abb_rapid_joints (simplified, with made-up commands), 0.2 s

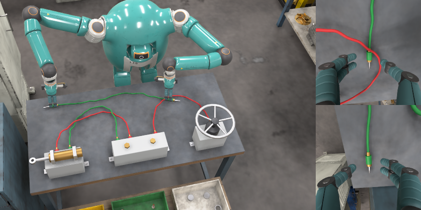R joints 84 126 -88 124 94 -64 17, 299 -518 57, 5 -12 -99, 100 4 5, 56, tips 0 -38 145, 12 36 146, -12 36 146. L joints 91 55 -66 129 83 -98 69, 375 119 60, 11 9 -99, -91 41 -6, 55, tips 0 37 145, 12 -36 146, -12 -36 147. Torso joints 447. Base. Camera 1471 -299 1681, -53 17 -83, 22 97 6
T_ROB_R: MoveAbsJ [84.0,125.5,-88.1,124.4,93.6,-64.1,16.9], v10, fine, tool0;
T_ROB_R: g_MoveTo 56.3;
T_ROB_R: Set_thumb [0.0,-37.6,145.3];
T_ROB_R: Set_index [11.5,35.9,146.4];
T_ROB_R: Set_middle [-11.5,35.9,146.5];
T_ROB_L: MoveAbsJ [91.3,54.5,-66.1,128.6,82.8,-97.6,69.3], v10, fine, tool0;
T_ROB_L: g_MoveTo 55.1;
T_ROB_L: Set_thumb [0.0,36.5,145.2];
T_ROB_L: Set_index [11.5,-35.6,146.3];
T_ROB_L: Set_middle [-11.5,-35.9,146.8];
Set_torso [446.8];
Set_base [0.0,0.0,0.0];

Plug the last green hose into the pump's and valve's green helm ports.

T_ROB_R: MoveAbsJ [83.8,125.4,-88.2,124.7,93.2,-63.9,17.3], v20, fine, tool0;
T_ROB_R: g_MoveTo 43.3;
T_ROB_R: Set_thumb [0.0,-28.6,145.3];
T_ROB_R: Set_index [11.5,26.9,146.4];
T_ROB_R: Set_middle [-11.5,26.9,146.4];
T_ROB_L: MoveAbsJ [90.7,56.1,-65.9,128.6,82.7,-97.2,68.1], v50, fine, tool0;
T_ROB_L: g_MoveTo 42.0;
T_ROB_L: Set_thumb [0.0,27.5,145.2];
T_ROB_L: Set_index [11.5,-26.6,146.3];
T_ROB_L: Set_middle [-11.5,-26.9,146.8];
Set_base [-0.1,0.0,0.0];
